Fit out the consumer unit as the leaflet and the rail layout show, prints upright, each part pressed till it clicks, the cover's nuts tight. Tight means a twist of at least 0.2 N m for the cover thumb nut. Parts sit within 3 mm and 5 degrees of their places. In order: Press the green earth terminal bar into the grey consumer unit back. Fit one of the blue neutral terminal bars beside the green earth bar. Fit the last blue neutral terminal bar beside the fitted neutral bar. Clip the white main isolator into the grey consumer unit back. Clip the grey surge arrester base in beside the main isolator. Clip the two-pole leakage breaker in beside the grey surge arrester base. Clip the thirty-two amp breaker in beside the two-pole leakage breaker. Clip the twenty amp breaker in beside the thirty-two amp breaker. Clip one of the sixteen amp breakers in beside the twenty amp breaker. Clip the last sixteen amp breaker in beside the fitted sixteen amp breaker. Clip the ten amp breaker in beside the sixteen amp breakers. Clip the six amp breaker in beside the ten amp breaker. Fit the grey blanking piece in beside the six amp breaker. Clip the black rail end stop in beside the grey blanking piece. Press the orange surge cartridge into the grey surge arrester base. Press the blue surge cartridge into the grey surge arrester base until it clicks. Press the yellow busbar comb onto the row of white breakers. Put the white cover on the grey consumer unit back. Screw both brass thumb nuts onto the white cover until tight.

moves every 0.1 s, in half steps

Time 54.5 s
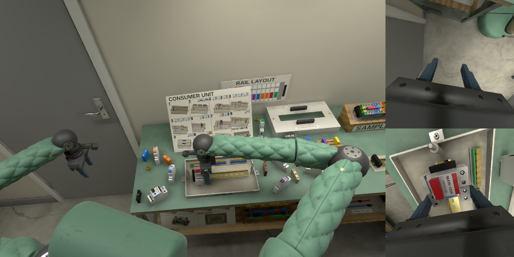C547 R493741396500600500496500600085e613675358 L359720396500600500504500400056e266669311

hold
R502492498
hold
hold
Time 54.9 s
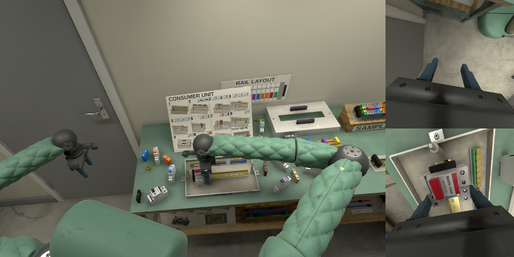C547 R493741396500600500496500600085e613674358 L359719395500600500504500400056e266669311

R502490498
R502488498
hold
hold
R502488498500500500512
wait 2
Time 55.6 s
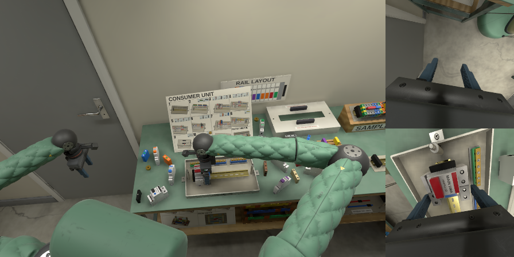C547 R493740396500600500496500600097e613674357 L359719395500600500504500400056e266669310

hold
R500492498
R500482498
R500458498
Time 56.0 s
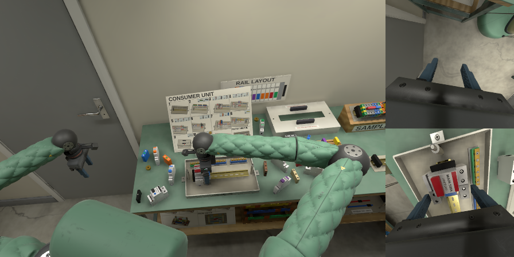C547 R493738396500600500496500600097e613673358 L359719395500600500504500400056e266669311

R502432496e498466504
R498428496500498500500e495462506 Le503502510
R494446495500492500500e493472507
R483472490500480500464
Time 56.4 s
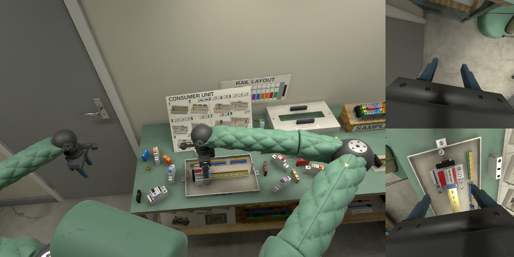C547 R492725396500600500493500600097e612666358 L359719395500600500504500400056e266670310

R469488485500464500500
R452496477500448500500
R438500472500434500500
R431498467500424500500
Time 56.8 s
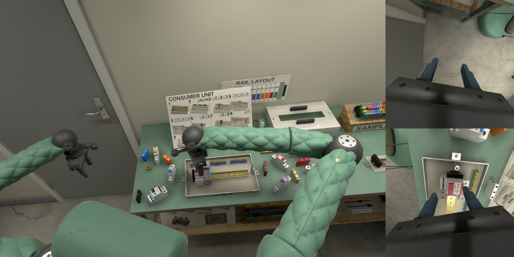C547 R483724392500600500458500591061e605666364 L359719395500600500504500400056e266670311

R427498467500420500500e441502550
R427498467500420502500e437500548
R427498467500420502500
R429498465500420500500
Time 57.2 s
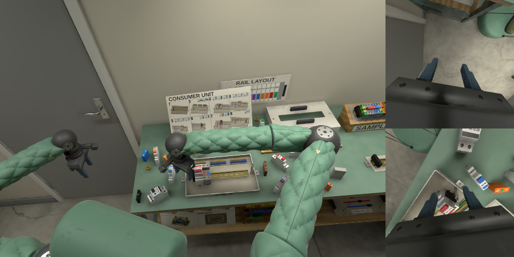C547 R467724385500600500414500552061e592665374 L359719395500600500504500400056e266670311

R427494467500420500500
R427498467500420502500
R427498467500418502500e422506541
R429498467500422500500e424500539
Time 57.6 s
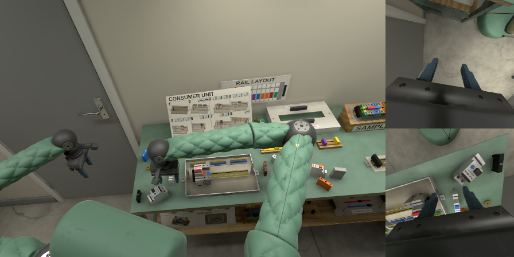C547 R451724378500600500400500494061e577666383 L359719395500600500504500400056e266669311

R435498470502428500500e428498533
R446498473500440502500 Le501502508
R462496480500456502500
R477498488500472500500
